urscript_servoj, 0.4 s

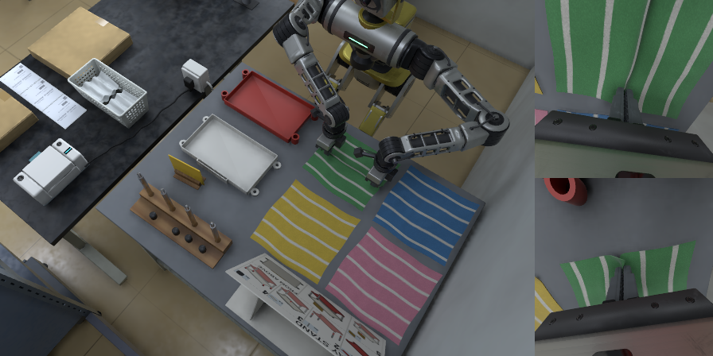R joints 116 -13 -120 75 -53 66 -18, 408 112 13, 0 1 -100, -100 -1 0, 3. L joints 105 65 -106 110 95 -86 -46, 410 301 14, 0 0 -100, -100 -1 0, 3. Torso joints 237. Base. Camera 1097 405 1236, -35 -29 -89, -62 78 -1
servoj([2.0193, -0.2207, -2.0927, 1.3038, -0.9274, 1.1529, -0.3164]) # right
rq_move(248) # right
servoj([1.8276, 1.1395, -1.8471, 1.9165, 1.6563, -1.4950, -0.8034]) # left
rq_move(247) # left
set_torso([0.237])
set_base([0.000, 0.000, 0.0000])

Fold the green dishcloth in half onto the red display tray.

servoj([2.0169, -0.2253, -2.0964, 1.3022, -0.9322, 1.1558, -0.3103]) # right
rq_move(242) # right
servoj([1.8240, 1.1377, -1.8482, 1.9111, 1.6549, -1.4931, -0.8067]) # left
rq_move(242) # left
set_base([0.000, 0.000, -0.0001])
